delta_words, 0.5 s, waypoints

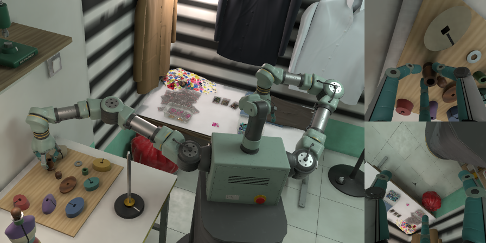R 425 1021 1357, 0 100 0, -100 0 3, 142, tips 0 -82 147, 71 41 147, -71 41 147. L -482 1140 1117, 0 100 0, 78 0 62, 28, tips 0 25 146, 15 -9 143, -20 -14 146. Base. Camera 1191, 5 62 79, 100 -8 0

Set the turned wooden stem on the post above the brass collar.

R right 0 tipaway 0 L right 48 up 89 near 22 cw 1 close 15t500495498i500500500m505509497 B500500500
